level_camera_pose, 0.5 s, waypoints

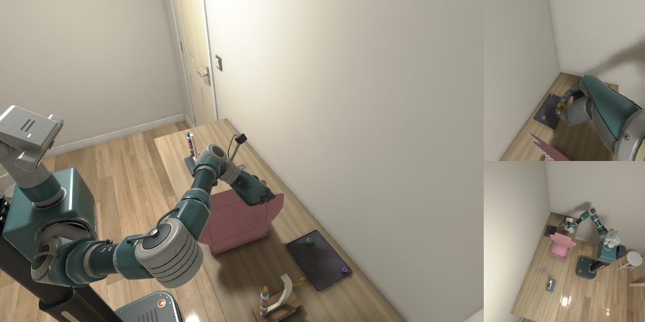R 66 615 560, 55 76 36, 54 0 -84, 4, tips 17 32 124, 16 59 126, 7 45 63, -10 43 56, -22 42 51. Base. Camera 1000, -2 65 76, 100 4 0
R517654390555576536554500416004t500500500i500500500m500500500r500500500l500500500 B500500500

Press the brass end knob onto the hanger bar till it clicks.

R488628409562576520531500405000t501515495i502484494m500500501
